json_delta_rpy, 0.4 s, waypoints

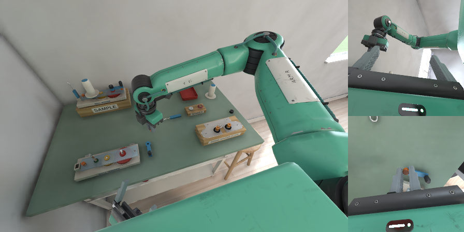R 481 -30 85, 1 0 -100, -86 -51 -1, 13. L 239 55 97, 48 -52 70, -80 -59 11, 110. Base. Head -17 48. Camera 128 -23 545, 64 -19 -74, -29 -96 0

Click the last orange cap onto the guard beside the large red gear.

{"right": {"position": {"x": -50.5, "y": 78.2, "z": -11.2}, "rotation": {"roll": 0.2, "pitch": 0.1, "yaw": 0.0}, "grip": 0.00}, "left": {"position": {"x": -0.1, "y": 0.6, "z": -0.1}}, "base": {"forward": 0.0, "left": -0.1, "turn_left": 0.0}, "head": {"pan": 0.1, "tilt": 0.0}}
